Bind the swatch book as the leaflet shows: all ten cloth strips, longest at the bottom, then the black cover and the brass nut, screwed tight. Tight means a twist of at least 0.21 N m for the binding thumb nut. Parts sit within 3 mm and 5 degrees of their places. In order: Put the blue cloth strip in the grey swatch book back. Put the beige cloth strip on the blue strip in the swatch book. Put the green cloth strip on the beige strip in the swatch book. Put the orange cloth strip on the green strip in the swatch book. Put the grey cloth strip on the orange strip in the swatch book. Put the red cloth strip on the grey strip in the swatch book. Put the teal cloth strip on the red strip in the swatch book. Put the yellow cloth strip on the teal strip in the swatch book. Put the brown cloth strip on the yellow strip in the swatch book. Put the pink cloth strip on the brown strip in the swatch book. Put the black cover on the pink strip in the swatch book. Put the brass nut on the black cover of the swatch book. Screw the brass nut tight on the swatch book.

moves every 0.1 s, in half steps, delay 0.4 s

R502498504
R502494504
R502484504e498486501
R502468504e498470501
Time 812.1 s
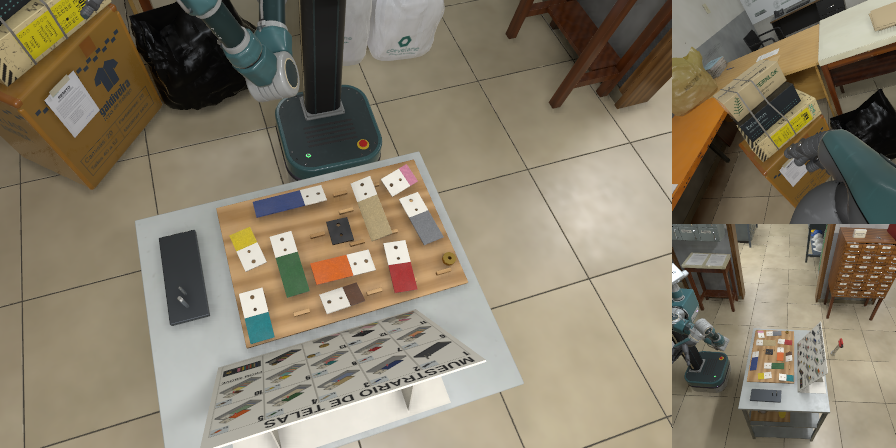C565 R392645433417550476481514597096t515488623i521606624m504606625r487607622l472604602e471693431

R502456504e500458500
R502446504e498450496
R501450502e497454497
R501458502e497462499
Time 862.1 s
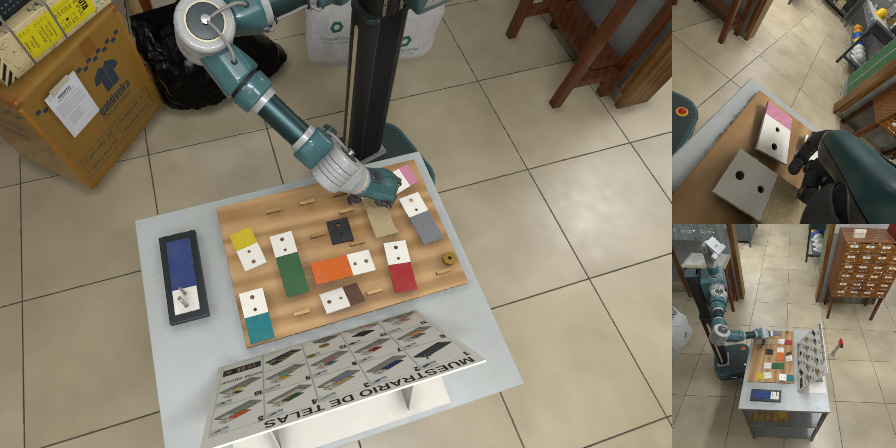C565 R527729375500600500596500528036t515512611i515582612m506543574r490541566l478539560e449640406

R500516504
hold
hold
R502498504
Rt501503497i501497496
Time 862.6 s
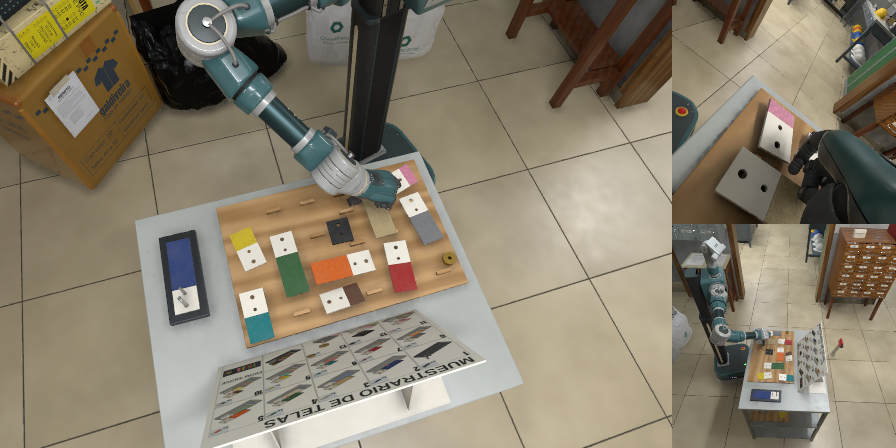C565 R527732375500600500596500528036t515512611i515582612m506543574r490541566l478539560e450640405

R501502502t501505495i501495495
R501504502i501495496
Rt500504498i500496499
R502500504t500505500i500495500
Rt500502500i500498500r500500499
Rt500504499i501496499m500500498r500500497l501501498
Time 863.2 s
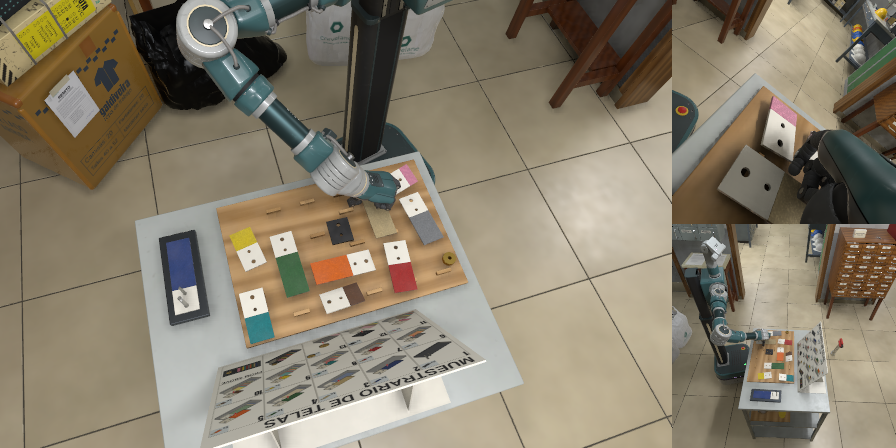C565 R527733375500600500596500528029t516516607i516578608m506543574r490541566l478539560e450640405

R501494502t500506499i501494498m500500497
R501486502m500500497r500500497l501501497
R501476502m500500497r500500497
R501470502t501507498m500500497r500500497l500500498
R501470502m500500497r500500497l500500498
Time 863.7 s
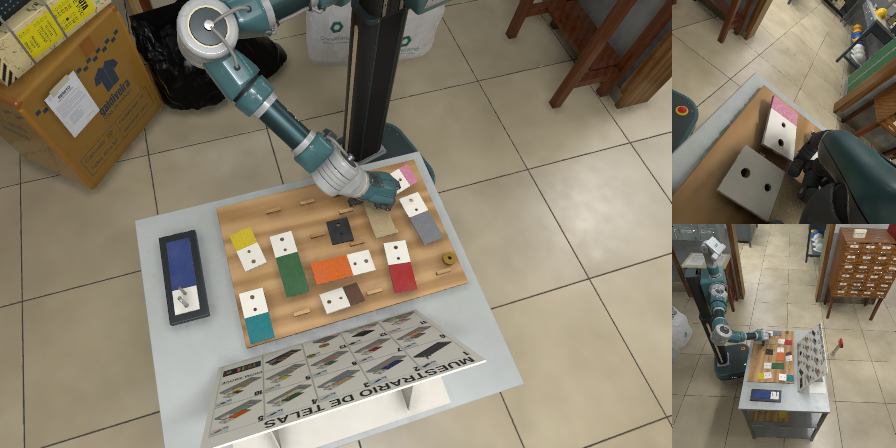C565 R527733375500600500596500528028t516518607i516577608m506543573r490541564l479539558e450640405

R502474504
R502484504t500506498m500500497r500501497l500501498
hold
Rt499506499m500500497r500501498l500501498
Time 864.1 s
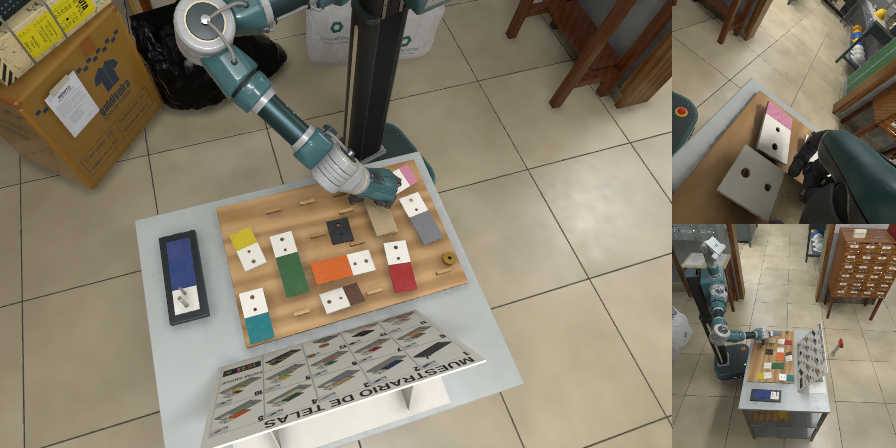C565 R527728375500600500596500528028t517518607i516577608m506543569r490541561l479540555e449639407

hold
R501494502t499507498i501491497m500501498r499501498l500501498
R501468502498496501500t500511497i501488496
R498442501496490500500i502488496m500501499
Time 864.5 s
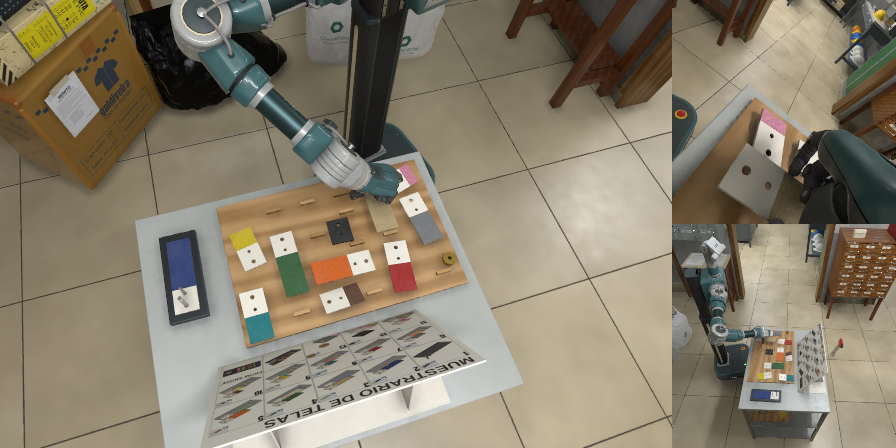C565 R527725376500600500596500528027t517518607i516577608m506543565r490541558l478541553e448639408

R486428498487476501500r500501500
R469428490477462504500
R457446482475454507500e486500526
R449466479474452512500e490504518
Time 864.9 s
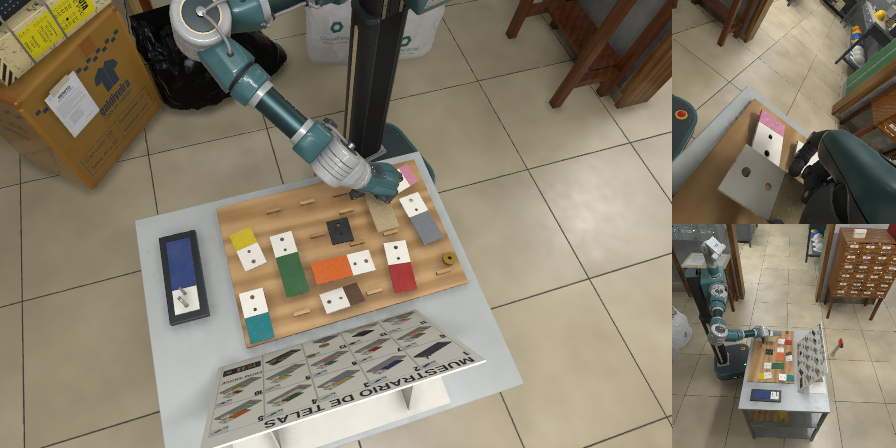C565 R527720375500600499595500530028t516518607i516577608m506544563r490542556l478542551e447638410

R443478475476450515500e494502511
R442482474479450521500e498500501
R442486474484452523500
R441490472489450525500
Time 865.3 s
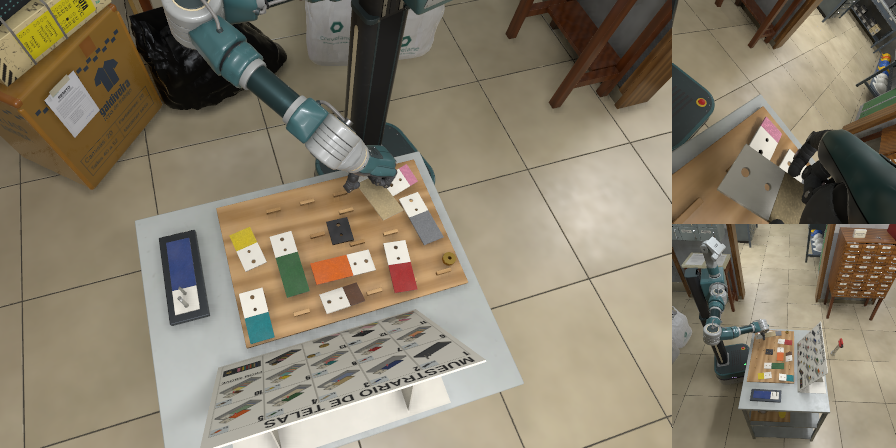C565 R520707372499598482582511556028t516518607i516577608m506545563r490543556l478542551e444638416

R440494470497450528500
R440496470502450530500
R439498468504450529500
R438498469506450528500
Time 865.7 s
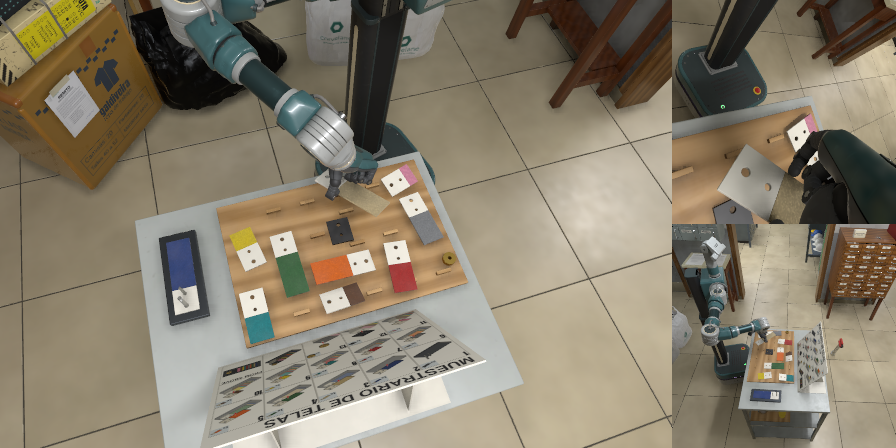C565 R507704365495594467554530578028t516518607i516577608m506545563r490543556l478542551e444637416

R438498469508450527500
R438498469508450527500
R438498471508450527500
R438498471508448527500
